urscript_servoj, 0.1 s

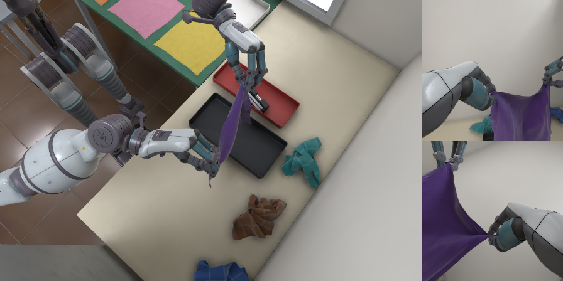R joints 33 34 -43 125 -13 -45 30, 667 -23 347, 81 7 -58, 47 51 72, 0, tips 21 54 151, 31 69 154, 6 66 152. L joints 22 68 -31 134 3 -39 93, 597 220 354, 54 -46 -70, -83 -15 -54, 0, tips 21 -51 152, 30 -67 154, 6 -62 154. Torso joints 569. Base. Camera 784 -165 1047, -21 27 -94, 78 63 0
servoj([0.5712, 0.5914, -0.7522, 2.1805, -0.2318, -0.7866, 0.5195]) # right
rq_move(255) # right
set_thumb([0.021, 0.054, 0.151]) # right
set_index([0.031, 0.069, 0.154]) # right
set_middle([0.006, 0.066, 0.152]) # right
servoj([0.3780, 1.1864, -0.5381, 2.3324, 0.0585, -0.6802, 1.6215]) # left
rq_move(255) # left
set_thumb([0.021, -0.051, 0.152]) # left
set_index([0.030, -0.067, 0.154]) # left
set_middle([0.006, -0.062, 0.154]) # left
set_torso([0.569])
set_base([0.000, 0.000, 0.0000])

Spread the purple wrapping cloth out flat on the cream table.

set_thumb([0.023, 0.063, 0.147]) # right
set_index([0.029, 0.060, 0.151]) # right
set_middle([0.006, 0.065, 0.152]) # right
set_thumb([0.023, -0.065, 0.147]) # left
set_index([0.029, -0.056, 0.150]) # left
set_middle([0.007, -0.058, 0.152]) # left
